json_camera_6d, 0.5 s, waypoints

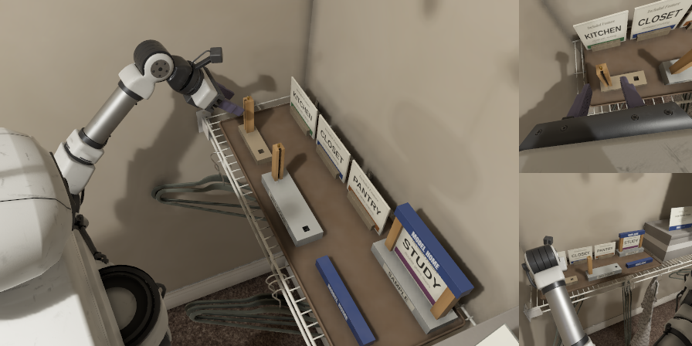R -62 -164 1010, 64 24 73, 40 70 -59, 52. Base. Camera 1833, 0 -65 -76
{"arm": {"position": [-0.062, -0.164, 1.010], "rotation": [0.652, -0.669, -0.355, 0.402, 0.703, -0.587], "gripper": 0.052}, "base": [0.000, 0.000, 0.000]}

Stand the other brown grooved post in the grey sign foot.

{"arm": {"position": [-0.016, -0.146, 1.065], "rotation": [0.652, -0.664, -0.366, 0.385, 0.706, -0.594], "gripper": 0.052}, "base": [0.000, 0.000, 0.000]}
